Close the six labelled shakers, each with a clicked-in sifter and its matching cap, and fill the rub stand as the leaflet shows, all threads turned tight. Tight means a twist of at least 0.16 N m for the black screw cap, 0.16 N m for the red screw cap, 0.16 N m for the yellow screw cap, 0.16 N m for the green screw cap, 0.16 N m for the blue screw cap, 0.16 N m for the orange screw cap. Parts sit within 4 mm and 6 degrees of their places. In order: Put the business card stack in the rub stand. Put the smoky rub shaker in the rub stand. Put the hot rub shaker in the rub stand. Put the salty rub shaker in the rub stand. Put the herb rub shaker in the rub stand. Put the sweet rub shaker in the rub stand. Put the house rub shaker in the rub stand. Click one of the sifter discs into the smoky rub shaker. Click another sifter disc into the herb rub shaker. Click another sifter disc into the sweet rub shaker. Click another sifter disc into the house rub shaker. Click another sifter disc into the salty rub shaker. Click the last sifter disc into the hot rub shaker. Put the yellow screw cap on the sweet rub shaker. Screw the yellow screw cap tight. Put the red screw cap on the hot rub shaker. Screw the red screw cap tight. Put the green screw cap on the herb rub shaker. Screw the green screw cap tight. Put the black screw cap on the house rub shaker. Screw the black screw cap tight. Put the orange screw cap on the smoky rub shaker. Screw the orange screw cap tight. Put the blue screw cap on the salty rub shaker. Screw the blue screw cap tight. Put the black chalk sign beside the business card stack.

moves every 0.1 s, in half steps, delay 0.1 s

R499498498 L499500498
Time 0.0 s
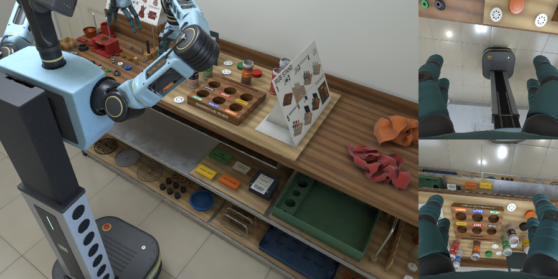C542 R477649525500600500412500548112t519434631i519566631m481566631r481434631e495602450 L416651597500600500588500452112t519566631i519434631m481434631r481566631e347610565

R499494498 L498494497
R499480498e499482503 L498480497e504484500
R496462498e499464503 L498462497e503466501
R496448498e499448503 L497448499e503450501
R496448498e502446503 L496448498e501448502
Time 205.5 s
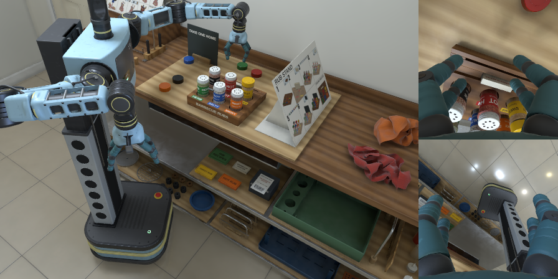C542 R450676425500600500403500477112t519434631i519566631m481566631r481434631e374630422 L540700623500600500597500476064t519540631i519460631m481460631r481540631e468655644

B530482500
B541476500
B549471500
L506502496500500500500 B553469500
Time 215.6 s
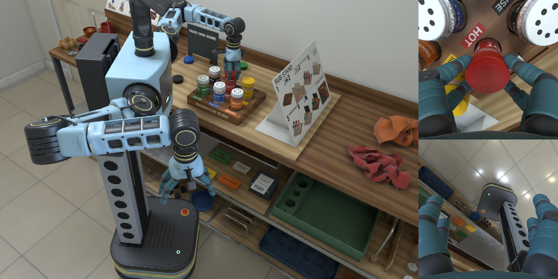C542 R490677396500600500403500477112t519434631i519566631m481566631r481434631e414630393 L532702587500600500490500600038t520526630i519472631m481472631r481527630e469649632

L500506500502622501500
L500506500502630501500
L500506500502632501500
L498506499502632501500
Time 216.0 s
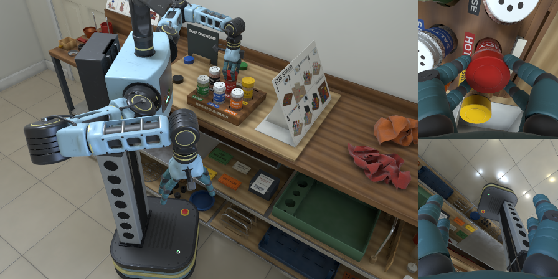C542 R490677396500600500403500477112t519434631i519566631m481566631r481434631e414630393 L532703587500600500551500586038t520526630i519472631m481472631r481527630e470649632

L498506499502634501500
L498506499502634501500
L500506500502634501500i501544477m501544477r501458479
L499506502500634500500i501544477m501544477r501458479e504506502
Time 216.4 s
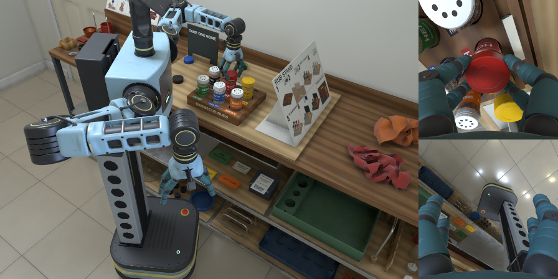C542 R490677396500600500403500477112t519434631i519566631m481566631r481434631e414630393 L532703587500600500595500531038t520526630i519472631m481472631r481527630e470650632

L497506501500634500500i501544477m501545477r501458479
L497506501500634500500t498472489i501544476m501545476r501458478
L498506499502632501500i501544476m501545476r501458478
L498506499502632501500i501544476m501545476r501458478
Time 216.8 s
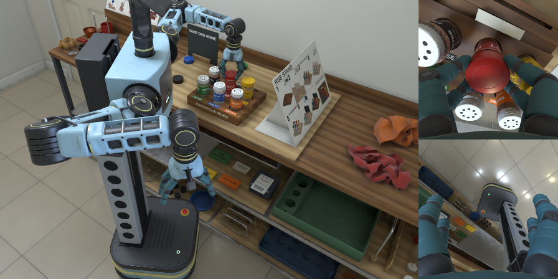C542 R490677396500600500403500477112t519434631i519566631m481566631r481434631e414630393 L532703587500600501592500461038t520526630i519472631m481472631r481527630e470650632

L497506501500634500500i501544476m501545476r501459478
L497506501500634500500i501544476m501545476r501459478
L497506501500634500500i501544476m501545476r501459478
L497506501500634500500i501544476m501545476r501458478
